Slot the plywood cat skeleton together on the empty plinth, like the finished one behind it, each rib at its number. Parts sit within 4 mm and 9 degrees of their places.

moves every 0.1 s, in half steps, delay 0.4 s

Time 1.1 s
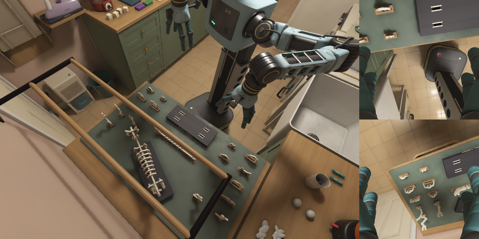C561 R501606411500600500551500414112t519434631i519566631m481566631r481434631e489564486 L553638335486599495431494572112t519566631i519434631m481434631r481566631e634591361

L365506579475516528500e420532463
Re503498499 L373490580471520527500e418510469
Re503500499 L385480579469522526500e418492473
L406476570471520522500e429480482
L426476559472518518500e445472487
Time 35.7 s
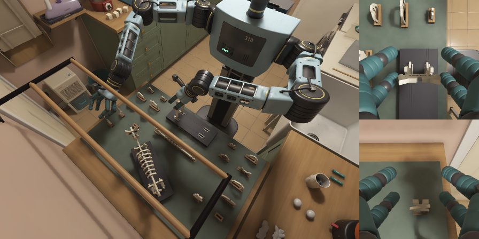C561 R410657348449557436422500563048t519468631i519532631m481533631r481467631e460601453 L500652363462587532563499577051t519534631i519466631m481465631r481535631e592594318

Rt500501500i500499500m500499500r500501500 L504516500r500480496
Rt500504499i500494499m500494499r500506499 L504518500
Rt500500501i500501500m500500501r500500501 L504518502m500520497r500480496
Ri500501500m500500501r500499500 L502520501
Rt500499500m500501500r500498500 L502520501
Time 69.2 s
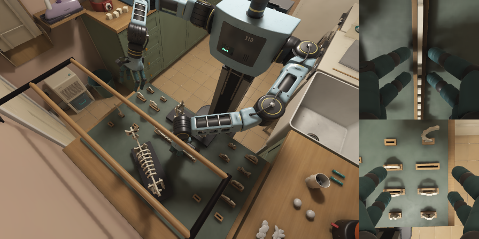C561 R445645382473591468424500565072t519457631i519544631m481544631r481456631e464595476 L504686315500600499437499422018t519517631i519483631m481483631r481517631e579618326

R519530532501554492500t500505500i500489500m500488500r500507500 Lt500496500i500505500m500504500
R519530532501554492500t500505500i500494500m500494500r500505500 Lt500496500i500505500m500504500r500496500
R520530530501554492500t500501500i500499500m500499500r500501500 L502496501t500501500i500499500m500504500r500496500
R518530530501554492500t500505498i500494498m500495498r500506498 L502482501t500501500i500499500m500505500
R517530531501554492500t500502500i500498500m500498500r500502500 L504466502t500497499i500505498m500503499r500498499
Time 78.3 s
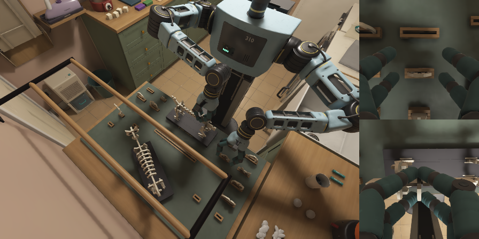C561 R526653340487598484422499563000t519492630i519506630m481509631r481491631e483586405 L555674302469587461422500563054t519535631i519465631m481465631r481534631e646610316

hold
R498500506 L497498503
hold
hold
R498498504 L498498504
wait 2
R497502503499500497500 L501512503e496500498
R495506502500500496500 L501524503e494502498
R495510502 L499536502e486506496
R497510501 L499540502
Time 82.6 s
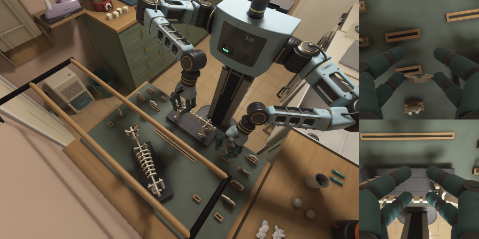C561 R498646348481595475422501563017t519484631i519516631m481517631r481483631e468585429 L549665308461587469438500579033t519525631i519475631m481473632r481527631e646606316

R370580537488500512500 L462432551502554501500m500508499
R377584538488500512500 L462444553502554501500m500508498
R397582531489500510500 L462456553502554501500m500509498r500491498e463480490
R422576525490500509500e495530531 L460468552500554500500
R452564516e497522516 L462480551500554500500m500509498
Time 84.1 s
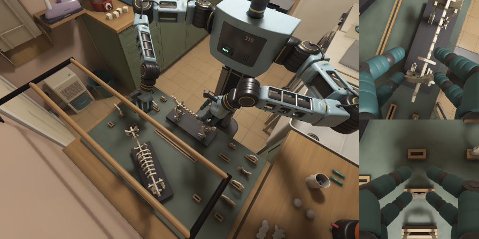C561 R453673360469587461422500563017t519484631i519516631m481517631r481483631e460599453 L526644338454587520539500592033t519525631i519475631m481473631r481527631e625600311

L489530519500518500500
L494530513
L498528506m500514497r500486496
L501520503
hold
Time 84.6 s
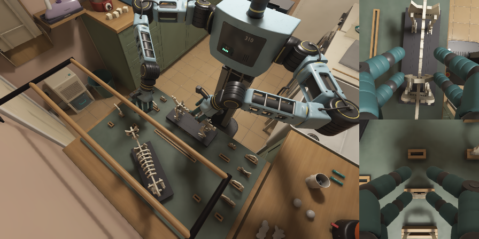C561 R453673360469587461422500563017t519484631i519516631m481517631r481483631e460599453 L521649345461587530560499580033t519525631i519475631m481473631r481527631e617603311

Lm500515497r500486496
Lr500485496
hold
Lm500516496
hold
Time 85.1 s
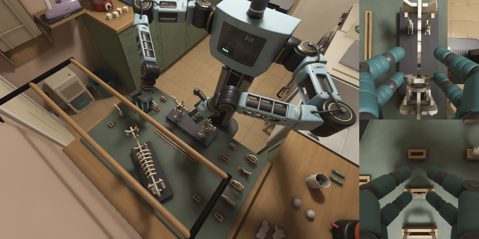C561 R453673360469587461422500563017t519484631i519516631m481517631r481483631e460599453 L521653346462587531562499578033t519525631i519475631m481473631r481526631e616605311

Lr500484496
Lm500517496
R504498500 L504498500m500517495
hold
Lm500517495r500483495
Lm500517495
Lm500518495
Lr500482495
Lm500518494
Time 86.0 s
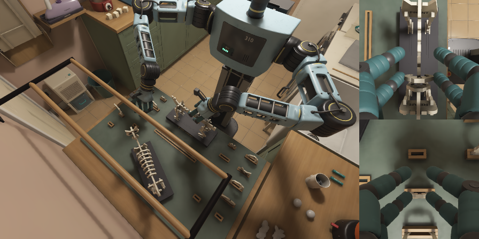C561 R453673360469587461422500563017t519484631i519516631m481517631r481483631e460599453 L521653346462587531562499578033t519525631i519475631m481474632r481527631e617605311

R502506501t500488500i500512500m500512500r500489500 L502502501502502501500
R501520503t500480500i500520500m500520500r500480500 L502504501503500499500r500481495
R501536503i500518500 L500508500m500519494
R501546503 L500510500
R501546503 L501512503r500480494
R501540503 L501512503
R502528501 L502514501
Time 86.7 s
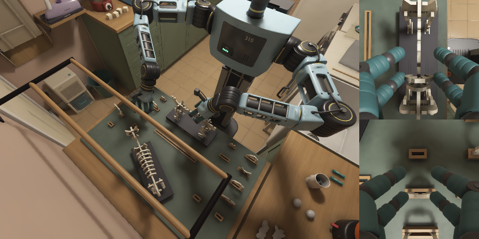C561 R453674360469587461422500563044t519469632i519529631m481529631r481471631e460600452 L521653346462587532563499578033t519525631i519475631m481474631r481527631e617606311

L502514501m500519494r500479494
L502516501
L504518502r500479493
L504516502m500520494r500478493
hold
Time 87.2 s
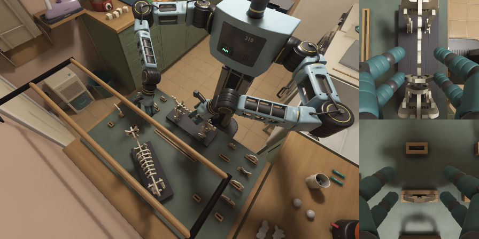C561 R453682360469587461422500563056t519464631i519536631m481536631r481463631e460603450 L521656346462587532562498578033t519525631i519475631m481474631r481527631e616607311

hold
hold
Lr500477493
Lm500521493
Lr500477492
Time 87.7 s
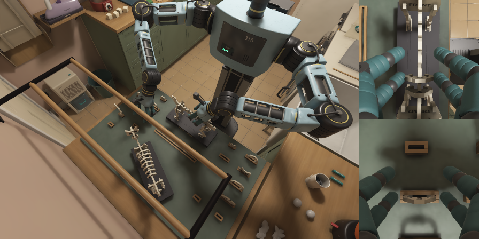C561 R453683360469587461422500563057t519464631i519536631m481536631r481463631e460604450 L521659346462587533562498578033t519525631i519475631m481474631r481526631e616608311

Rt500505500i500495500m500495500r500505500 Lt500512500i500488500m500508497r500489496
R501500503 Lt500519500i500481500m500499499r500498498
R501502503t500505500i500495500m500495500r500505500 Lm500496499r500502499
Rt500505500i500495500m500495500r500505500 Lm500494500r500505500
Rt500505500i500495500m500495500r500505500 Lm500493500r500508500
Rt500502500i500497500m500498500r500502500 L502496501m500489500r500512500e496492500
Rt500504499i500493499m500493499r500507499 L502486501m500490500r500512500
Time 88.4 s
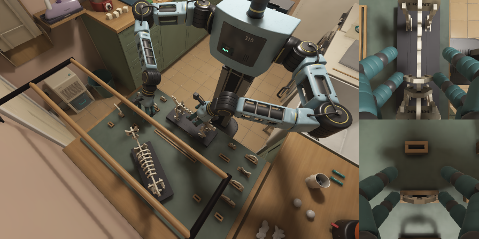C561 R453683360469587461422500563049t519468631i519533631m481533631r481467631e460604450 L521659346462587532562498578060t519539631i519463631m481471631r481527630e616608311

Rt500508498i500488497m500487497r500514497 L502470501m500492500r500510500
R504490502t500510497i500485496m500483496r500517496 L506454501500498500500
R504474502t500497501i500503501m500498500r500503500 L513444495500494500500
R509452500500496500500i500508502m500498500 L529450484501482498500
R521436496502488501500m500497500 L550468471501470498500
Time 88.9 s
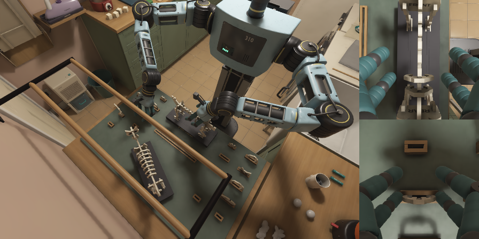C561 R453683360469587461422500563032t519476631i519523630m481529631r481471631e460604450 L521657346462587532562498578071t519544631i519457631m481459631r481541631e616606311

R540422493502476501500t500498500m500496500r500504500 L566484459502458496500
R561412490500462500500m500495500r500505499 L578496451500450496500
R574406486500454500500r500506499e503460519 L581500448500446496500
R581404485500448500500m500494499 L581502448500446496500
R583402484500446500500m500494499r500506499 L580504447500446496500e590494524
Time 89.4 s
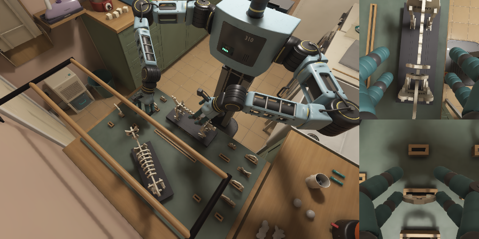C561 R455675359471587460419500559037t519473631i519526631m481529631r481470632e460601452 L526650342459587528552497586071t519544631i519457631m481457631r481544630e624603311

R583402484500444500500m500493499r500507499 L580506447500446496500
R583406484500444500500 L580508447500446496500
R583416484500444500500m500493499r500508499 L581512450500446496500
R583426484501444498500m500492499 L581514450498446495500
R584436482501446498500m500492498 L581518450499446493500
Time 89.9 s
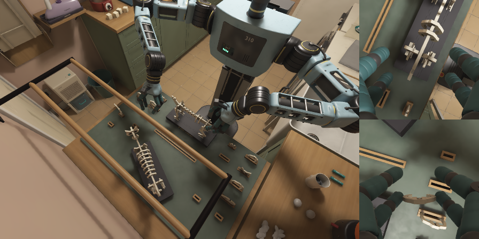C561 R470657356485587452405500530037t519473631i519526631m481529632r481471631e461593455 L541650331454588512518496598071t519544631i519457631m481457631r481544630e643602315

R584448482501446498500m500491498r500508498 L580522447499446493500
R584460482498446499500r500509498 L580526447501446494500
R583474484498444499500m500491498 L580530447500446496500
R582486483498444499500r500510498 L579532449500446496500
R582496483501444498500m500490498 L579534449498446495500
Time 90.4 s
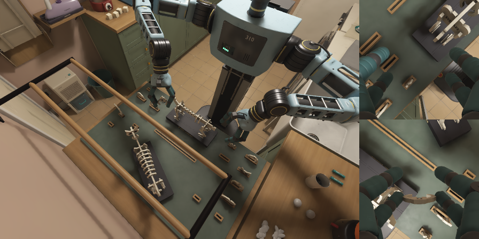C561 R486643352503587451400500494037t519473631i519526631m481529632r481471632e461588452 L557653321455589495482497598071t519544631i519457631m481457631r481544630e658603322

R582506483501446498500 L577536448498446495500
R582514483501446498500r500511497 L578538447498446495500
R582518483498448499500m500489497 L577538448500446496500e531506533
R579520484498448499500r500511497e512514442 L573540453500450496500e525510528
R574520486498452499500m500488497r500512497 L561544461500458496500
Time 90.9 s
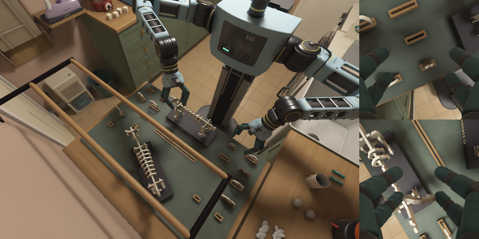C561 R502640349521587455409500458037t519473631i519526631m481529631r481471632e462588444 L572660310463591480449498586071t519544631i519457631m481457631r481544630e668604331

R564522489498458499500 L542546473499470497500
R550530489501466498500m500488497 L525544487499482497500
R537538494501476498500m500487497r500513497 L511534496
R526546496500482500500
R515546500
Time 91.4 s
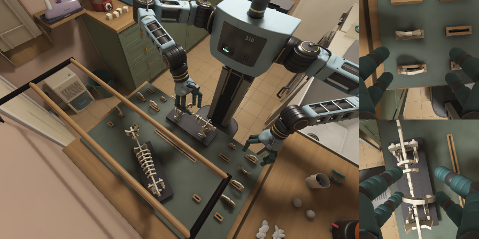C561 R517644345534587464428500431037t519473631i519526631m481529631r481472631e464591434 L585668300473591470425499566071t519544631i519457631m481457631r481544630e673605336

R508540501498494499500m500486497r500514497
R503530503
hold
Rm500485497
Rr500515497
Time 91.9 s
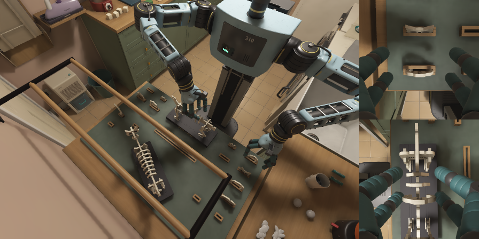C561 R523652344539587469437501423037t519473631i519526631m481528631r481472631e465595429 L586672299475592469422500563071t519544631i519457631m481457631r481544630e673606336

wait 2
Rm500484496r500516496
hold
L498498504
R498500504r500517496
Rm500483496
L498498504
R500498504
Rm500482495r500518496
hold
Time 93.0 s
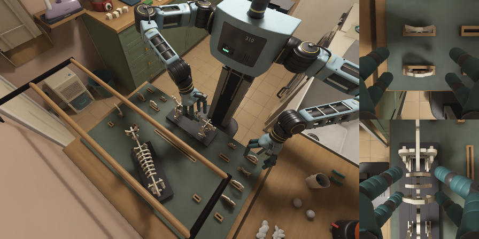C561 R523654344539586469437501422037t519473631i519526631m481528631r481472631e465597429 L586672300475592469422500563071t519544631i519457631m481457631r481544630e673606335

hold
R500504504 L501514503t500495500i500505500m500505500r500495500
R500508504499500502500m500481495r500519495 L502528501t500497500m500506500r500494500
R500512504 L502544501t500496500m500504500r500496500
R500512504 L501550503t500496500i500505500m500505500r500494500
R500512504 L499546502t500499500i500501500m500501500r500499500
R500514504m500480494 L499534502
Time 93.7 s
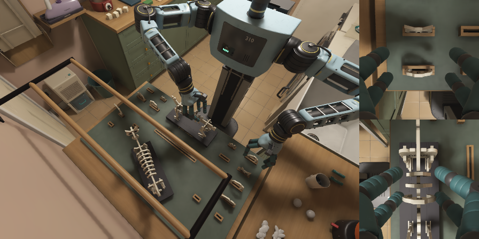C561 R523654344539586469437501422037t519473631i519526631m481528631r481472632e465597429 L586673300475592469422500563067t519541631i519459631m481459631r481542630e672606335

R498514504r500520494 L500522504m500499500
R499516502
R499518502
R501518503m500479494r500521494
hold
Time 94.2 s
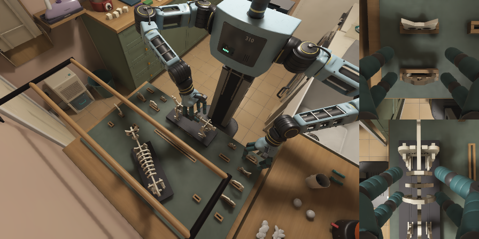C561 R523657345539587469437500422037t519473631i519526631m481528631r481472632e465597429 L586681299475592469422500563060t519539631i519462631m481463631r481537630e671607333

hold
hold
Rr500521493
Rm500478494r500522493
hold
